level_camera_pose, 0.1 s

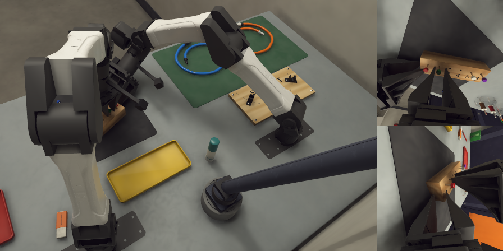R -153 692 548, -53 47 -70, -30 -88 -37, 26. L -163 665 493, -17 98 11, -57 0 -82, 22. Camera 1523, 8 82 57, 100 -9 0
R462673387447547430470412463026 L459666373483598511443500418022

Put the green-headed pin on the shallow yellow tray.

R462673387447547430470412463025 L459666374484598512443500418007
